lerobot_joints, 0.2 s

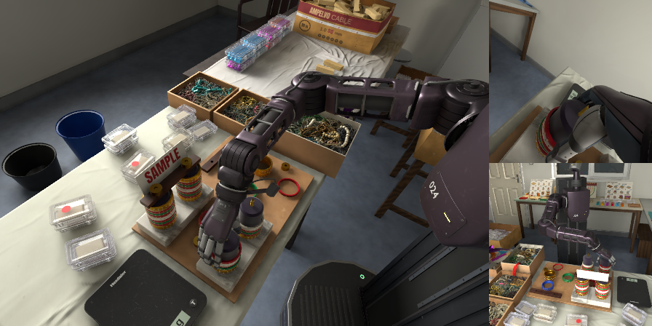R joints 75 27 -88 87 88 -47 -4, 513 42 115, -12 8 -99, 45 89 2, 79, tips 13 -7 104, 18 85 106, 4 85 105, -11 86 102, -23 84 88. Torso joints 638. Base. Camera 497 326 693, -1 -68 -73, -99 -7 8
{"j1.pos": 75.5, "j2.pos": 26.8, "j3.pos": -88.0, "j4.pos": 87.4, "j5.pos": 87.8, "j6.pos": -47.4, "j7.pos": -4.0, "grip.pos": 99, "thumb_x.pos": 13.4, "thumb_y.pos": -6.9, "thumb_z.pos": 104.3, "index_x.pos": 17.8, "index_y.pos": 85.3, "index_z.pos": 105.5, "middle_x.pos": 3.9, "middle_y.pos": 84.8, "middle_z.pos": 104.8, "ring_x.pos": -10.9, "ring_y.pos": 86.0, "ring_z.pos": 102.4, "little_x.pos": -23.4, "little_y.pos": 84.3, "little_z.pos": 87.8, "t1.pos": 638.5, "forward.pos": 0.0, "left.pos": 0.0, "turn_left.pos": 0.0}

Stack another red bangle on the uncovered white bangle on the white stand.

{"j1.pos": 79.0, "j2.pos": 28.6, "j3.pos": -86.3, "j4.pos": 89.1, "j5.pos": 90.9, "j6.pos": -50.8, "j7.pos": -4.0, "grip.pos": 98, "thumb_x.pos": 12.9, "thumb_y.pos": -6.8, "thumb_z.pos": 104.2, "index_x.pos": 17.8, "index_y.pos": 84.8, "index_z.pos": 105.7, "middle_x.pos": 4.3, "middle_y.pos": 85.0, "middle_z.pos": 104.7, "ring_x.pos": -10.9, "ring_y.pos": 86.1, "ring_z.pos": 102.3, "little_x.pos": -23.4, "little_y.pos": 84.6, "little_z.pos": 88.1, "t1.pos": 639.0, "forward.pos": 0.0, "left.pos": 0.1, "turn_left.pos": 0.0}
